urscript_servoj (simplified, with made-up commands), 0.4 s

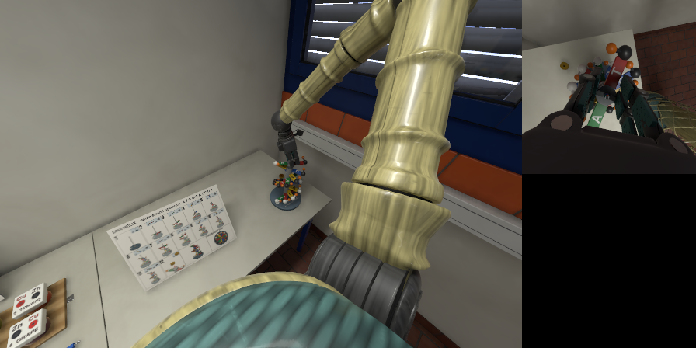R joints 159 41 -19 116 -70 -51 -38, 514 -634 296, -17 -30 -94, -86 51 -1, 33. Torso joints 786. Base. Head -42 43. Camera 112 -57 840, 54 -49 -68, -67 -74 0
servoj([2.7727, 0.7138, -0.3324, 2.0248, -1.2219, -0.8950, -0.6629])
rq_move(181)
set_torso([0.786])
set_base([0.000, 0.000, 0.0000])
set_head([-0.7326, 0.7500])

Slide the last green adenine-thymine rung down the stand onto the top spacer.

servoj([2.7521, 0.7243, -0.3280, 2.0233, -1.2414, -0.8830, -0.6449])
rq_move(203)
set_torso([0.785])
